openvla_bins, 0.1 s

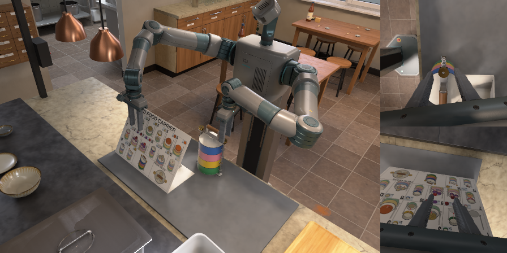R -261 -5 1438, -4 81 59, -73 -43 53, 49. L 162 48 1374, -4 81 59, -56 47 -68, 52. Base. Camera 1102, 4 -81 -59

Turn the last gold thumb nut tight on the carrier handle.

128 128 128 128 128 128 97 139 127 119 129 114 116 157 128 128 128
